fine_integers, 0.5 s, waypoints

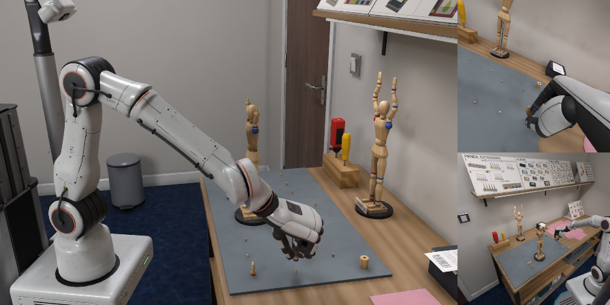R 628 21 70, -1 22 -98, 98 21 4, 0, tips 22 51 176, 23 78 178, 9 64 89, -14 61 80, -31 60 72. Camera 626 -925 697, -16 92 -35, 99 16 -3
62783,2103,7027,-18738,-23263,-2543,0,2177,5117,17630,2295,7843,17794,936,6443,8901,-1415,6095,7969,-3141,5971,7226

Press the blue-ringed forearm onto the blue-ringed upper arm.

60683,5838,14247,-18740,-23279,-2531,15,2276,6001,17339,2395,6943,17494,931,6443,8886,-1418,6040,7946,-3089,5971,7211
